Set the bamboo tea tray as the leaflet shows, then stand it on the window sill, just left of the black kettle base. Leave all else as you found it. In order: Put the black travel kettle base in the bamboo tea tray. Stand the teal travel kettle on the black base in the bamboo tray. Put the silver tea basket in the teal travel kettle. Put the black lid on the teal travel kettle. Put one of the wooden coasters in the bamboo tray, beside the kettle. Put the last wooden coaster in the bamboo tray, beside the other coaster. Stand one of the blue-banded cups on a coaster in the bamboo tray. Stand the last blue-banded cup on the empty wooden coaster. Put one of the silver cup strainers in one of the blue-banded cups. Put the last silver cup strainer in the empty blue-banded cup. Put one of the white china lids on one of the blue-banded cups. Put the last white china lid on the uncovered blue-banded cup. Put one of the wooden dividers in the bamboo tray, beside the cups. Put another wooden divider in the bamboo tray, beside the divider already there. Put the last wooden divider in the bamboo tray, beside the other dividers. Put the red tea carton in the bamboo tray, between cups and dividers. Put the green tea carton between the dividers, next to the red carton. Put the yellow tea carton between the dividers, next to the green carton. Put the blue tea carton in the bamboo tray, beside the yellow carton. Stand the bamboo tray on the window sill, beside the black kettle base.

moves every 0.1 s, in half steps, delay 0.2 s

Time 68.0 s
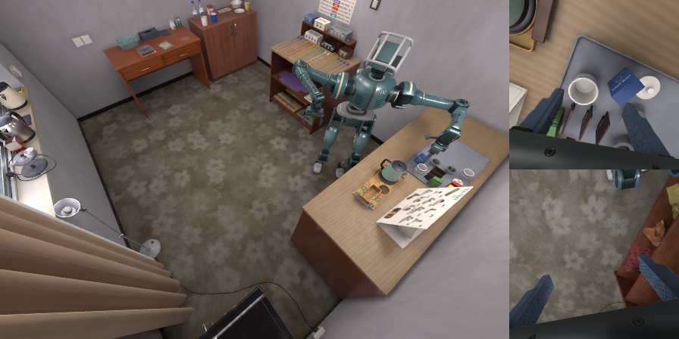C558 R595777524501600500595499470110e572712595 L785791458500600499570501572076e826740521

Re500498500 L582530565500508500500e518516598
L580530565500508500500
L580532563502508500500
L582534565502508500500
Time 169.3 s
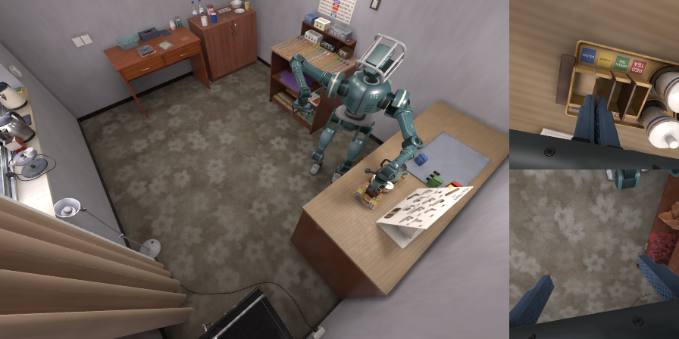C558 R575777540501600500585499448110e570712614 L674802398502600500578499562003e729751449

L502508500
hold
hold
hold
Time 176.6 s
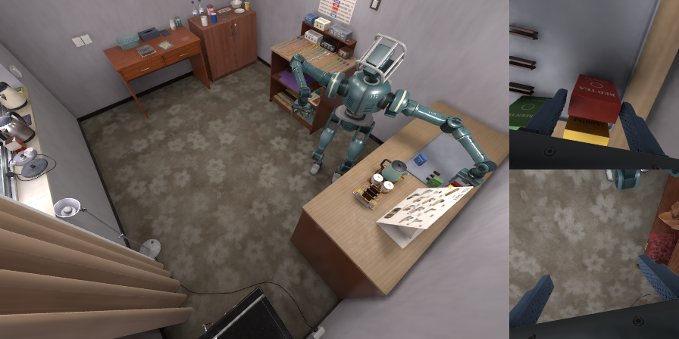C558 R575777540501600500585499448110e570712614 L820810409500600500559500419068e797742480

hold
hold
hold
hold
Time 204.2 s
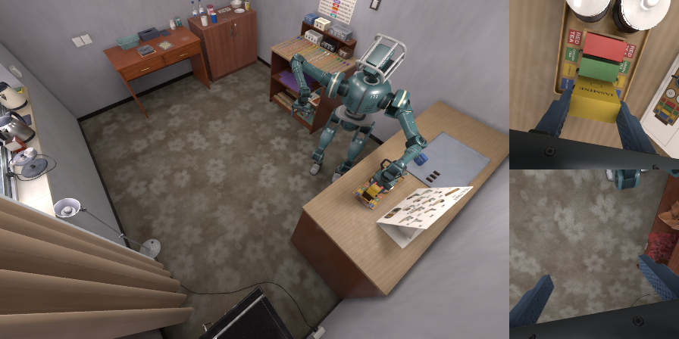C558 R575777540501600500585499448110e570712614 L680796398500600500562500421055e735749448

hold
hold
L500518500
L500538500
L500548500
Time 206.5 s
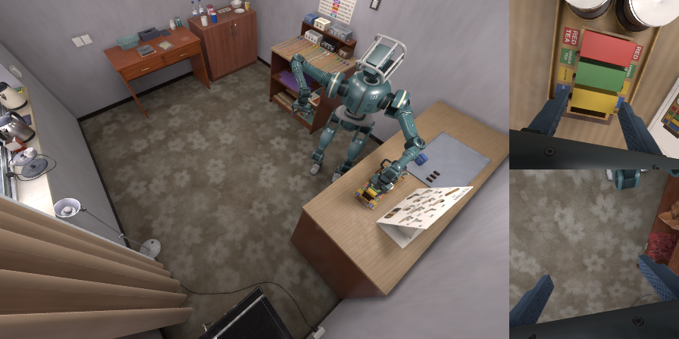C558 R575777540501600500585499448110e570712614 L680800398500600500562500421068e737750448

L567428541500506500500
L582448549500508500500
L589462554502510500500
L591476556502510500500e598488532
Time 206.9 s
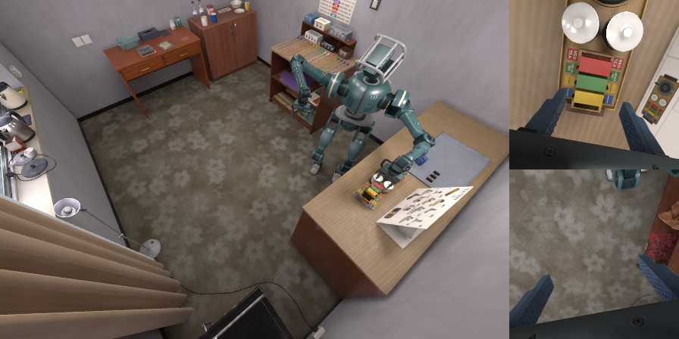C558 R575777540501600500585499448110e570712614 L692782405500600499558500419068e753745450

L593484557500510500500
L595492559502510500500
L595498557502510500500
L595502557502510498500
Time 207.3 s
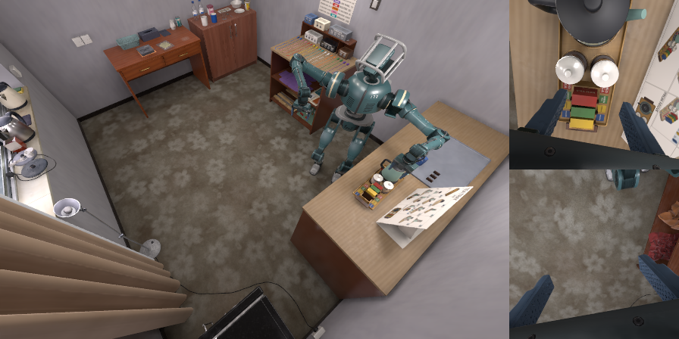C558 R575777540501600500585499448110e570712614 L712777417499600499552499415068e775743459

L593504559502510498500
L593508557502510500500
L593512557502510500500
L593516557502510500500
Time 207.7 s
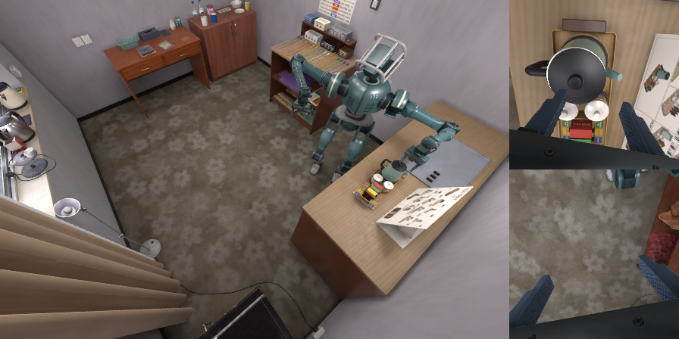C558 R575777540501600500585499448110e570712614 L733777430500600500545500411068e794740475

L593518557502510500500
L591520556500510500500e548472610
L591522556500510500500e538480612
L591524556500510500500
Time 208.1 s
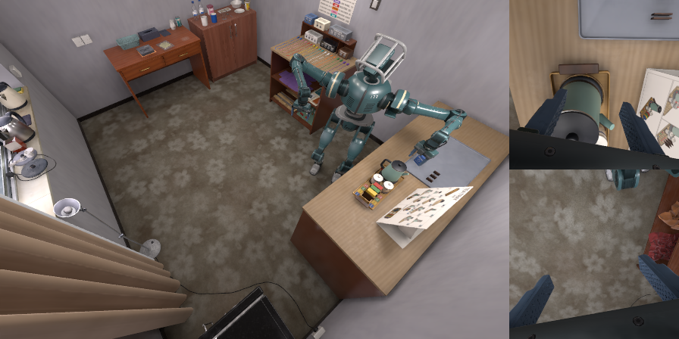C558 R575777540501600500585499448110e570712614 L753781443500600500538500408068e807733499

L591528556502508500500
L591534556502508500500
L586536552500510500500
L578540547500508500500e497498579
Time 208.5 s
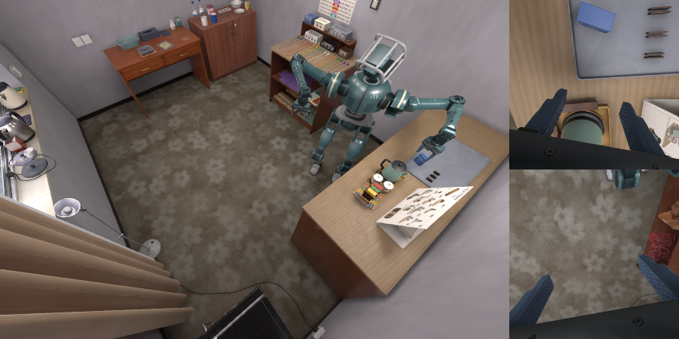C558 R575777540501600499585499448110e570712614 L773786455500600501532501405068e811729523

L566540539500506500500e494502559
L546540526500504498500e495500535
L527534516500504498500e499506520
L511520506e499502506
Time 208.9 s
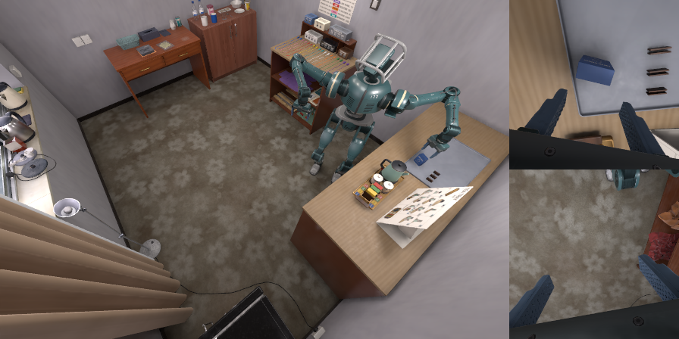C558 R575777540501600500585499448110e570712615 L789795465499600500526501404068e810728536

L504506501e500500502
hold
hold
hold
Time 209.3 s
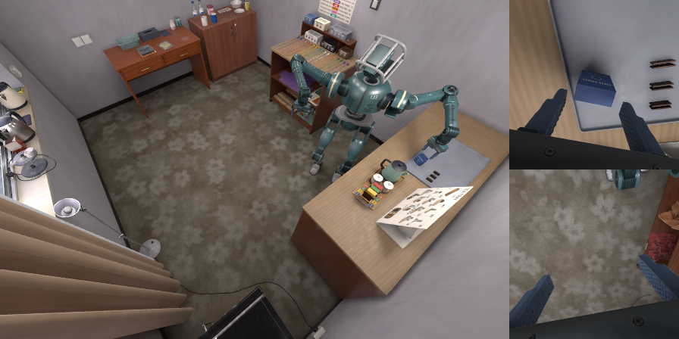C558 R575776540501600500585499448110e570712614 L791799466500600500525500403068e810729538

hold
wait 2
L500500498
hold
hold
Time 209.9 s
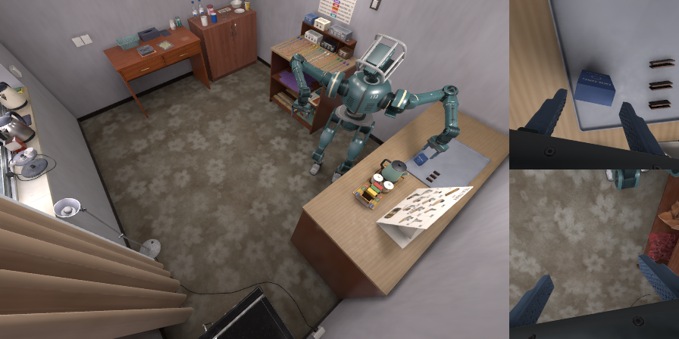C558 R575777540501600500585499448110e570712614 L791799466500600500525500403068e810729537

hold
L498516500502498500500
L498532500
L500538500
L500536500
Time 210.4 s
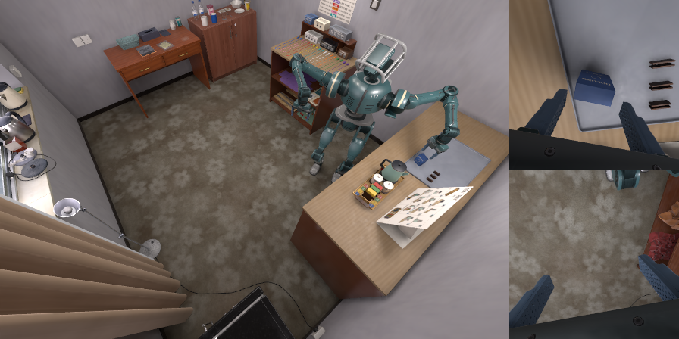C558 R575777540501600500585499448110e570712614 L791801466500600501526501403068e811729536

L500530500
L500522500
L500510500
hold
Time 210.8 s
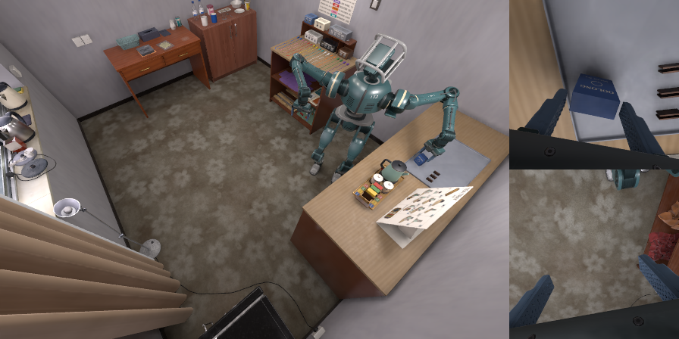C558 R575777540501600500585499448110e570712614 L791808466500600501526501403068e811730534

hold
L500500500500500500482
hold
hold
hold
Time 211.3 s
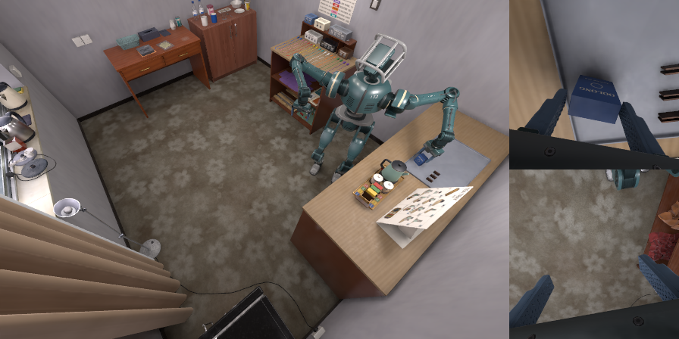C558 R575777540501600500585499448110e570712614 L791809466500600501526501403062e811730534

hold
hold
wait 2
L489484483500498500500
L479470465500496500500
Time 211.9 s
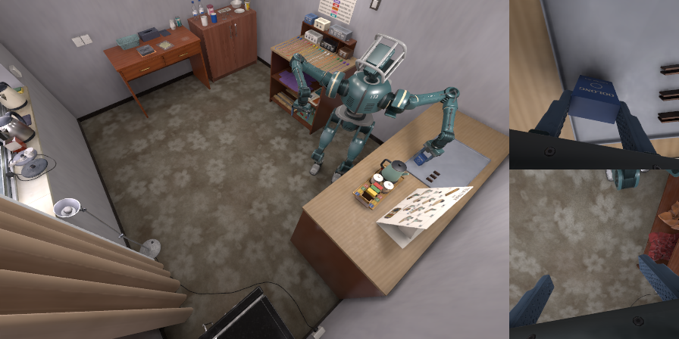C558 R575777540501600500585499448110e570712614 L791809466500600501526501403055e811730534

L465466440500494500500e504514441
L452468420500494500500e502520417
L445470411500492500500e496520402
L442474407498492500500
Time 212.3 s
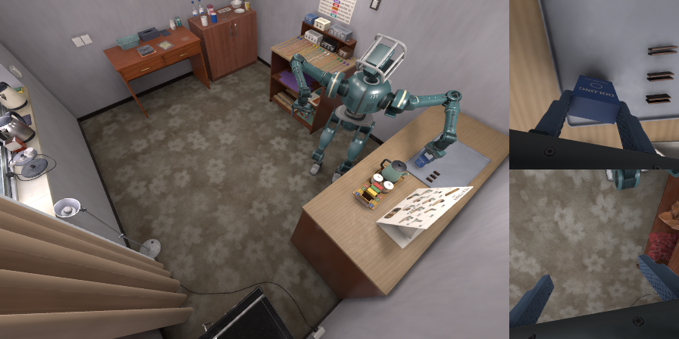C558 R575777540501600500585499448110e570712614 L784802454500600501529501404055e811732521

L440478410498492500500
L439478414500492500500
L435478412500492500500
L433480415498492500500
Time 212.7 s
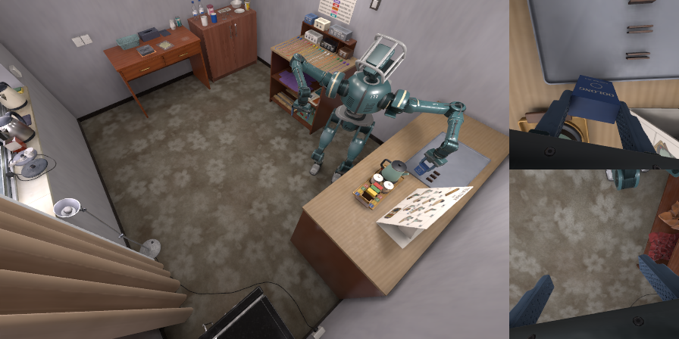C558 R575777540501600500585499448110e570712614 L771797434500600501535501406055e807736499

L432482419498490500500
L428482422498490500500
L422482424498492500500
L419482429498492500500
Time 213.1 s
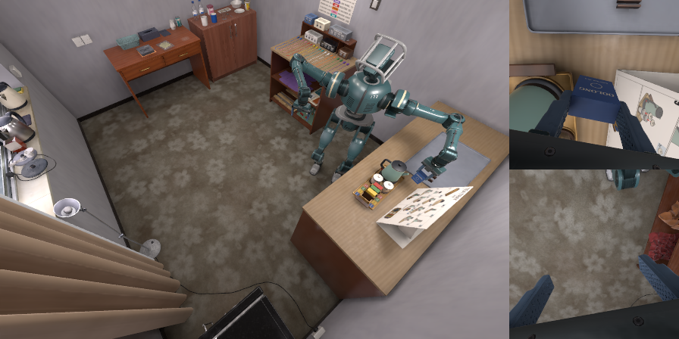C558 R575777540501600500585499448110e570712614 L756793416500600501542501409055e796740479

L414482434500490500500e425504426
L410482440500490500500
L407482447498492500500
L402486454498492500500
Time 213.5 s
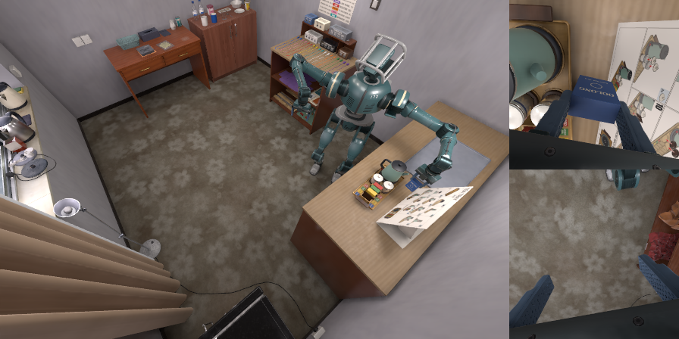C558 R575777540501600500585499448110e570712614 L737789401500600501548501412055e779742462

L398486462498492500500
L395488471498492500500
L394488479498490500500
L393490485500490500500
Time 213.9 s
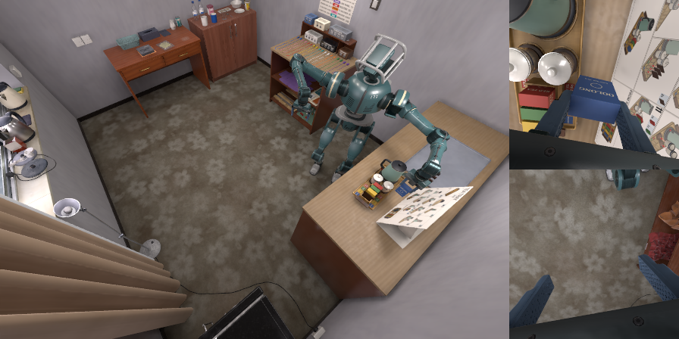C558 R575777540501600500585499448110e570712614 L715786392499600500554500416055e759741452

L392492493500492500500
Re500500498 L391494502498494500500e410486491
L398496507498494500500
L409500511498494500500
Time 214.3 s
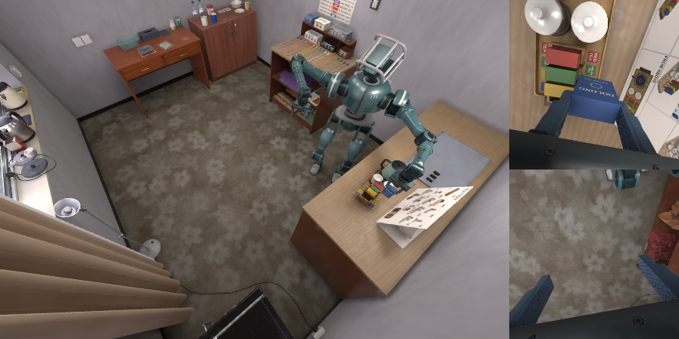C558 R575777540501600500585499448110e570712614 L691785390500600500559500419055e738740448

L429506510500496500500
L451510509500496500500
L475514506
L492514501
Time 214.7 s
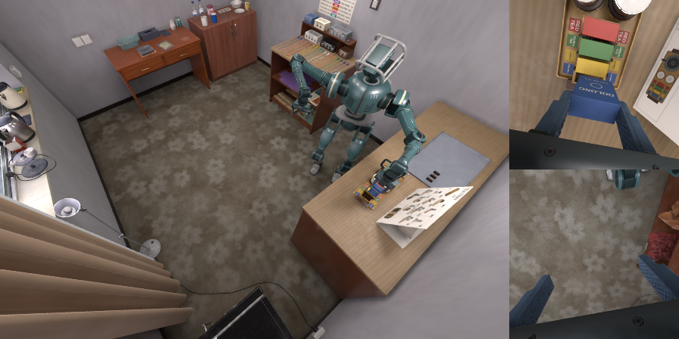C558 R575777540501600500585499448110e570712614 L675786393500600499562500422055e725739448

L500512500
L502508500
L502504500
L500502500
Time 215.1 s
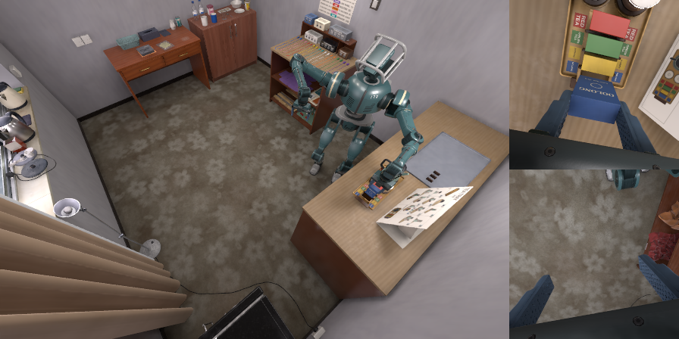C558 R575777540501600500585499448110e570712614 L674788393500600499562499422055e724740448

hold
hold
L500504500502500498500
L500510500
L498516500
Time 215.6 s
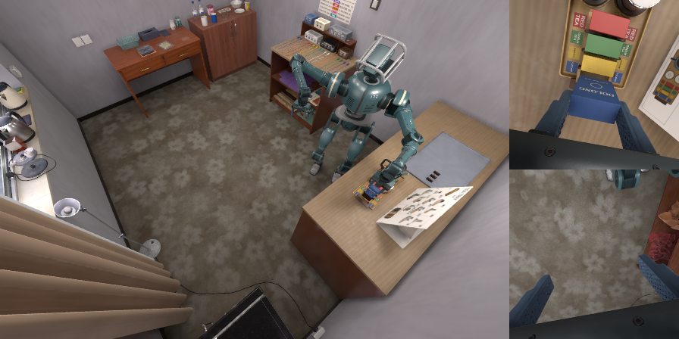C558 R575777540501600500585499448110e570712614 L674789393500600500562499422055e724741448

L500520500
L500520500
L500518498
L500514498
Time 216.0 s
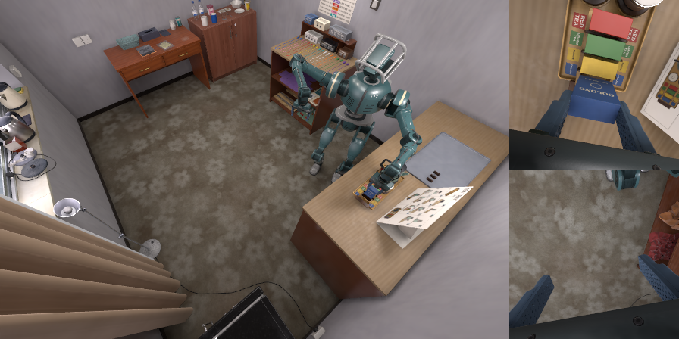C558 R575777540501600500585499448110e570712614 L674793393501600500562499422055e723743448

L500510500
L500506500
L500506500
L500504500
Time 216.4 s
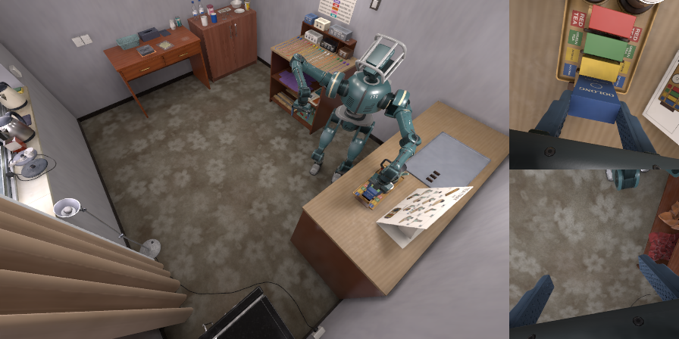C558 R575777540501600500585499448110e570712614 L674795393501600500562499422055e723744448

hold
hold
L500518500
L500538500
